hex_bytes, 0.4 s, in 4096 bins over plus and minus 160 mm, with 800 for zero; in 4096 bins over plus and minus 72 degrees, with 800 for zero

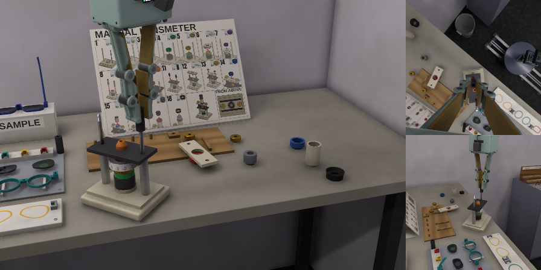R -124 329 832, -1 100 0, -68 0 -74, 15. Base. Camera 547, 0 42 91, 100 1 0

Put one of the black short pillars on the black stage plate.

7FF7FDA3B800800800FF6800800800
